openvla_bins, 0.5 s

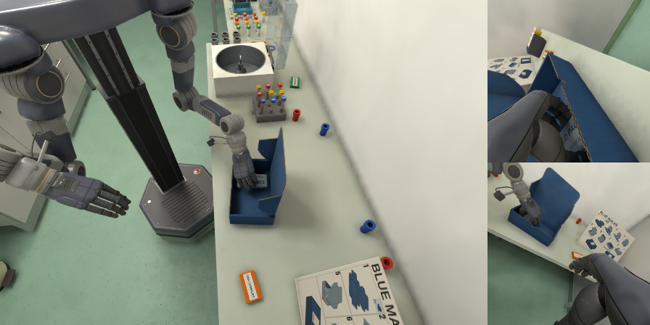R -375 107 639, 9 57 82, 99 3 -13, 96, tips 15 -12 123, 21 106 124, 4 106 125, -12 107 122, -28 104 102. L 16 70 932, 36 53 76, 3 -83 56, 51, tips 15 -8 124, 21 -76 126, 4 -73 125, -12 -67 121, -27 -69 109. Base. Camera 838, 0 -57 -82

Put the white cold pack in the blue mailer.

128 128 128 128 128 128 255 128 128 128 128 128 128 128 128 128 128 128 128 128 128 128 128 131 133 128 130 126 96 127 145 131 129 118 130 128 124 129 128 128 128 128 128 128 128 128 128
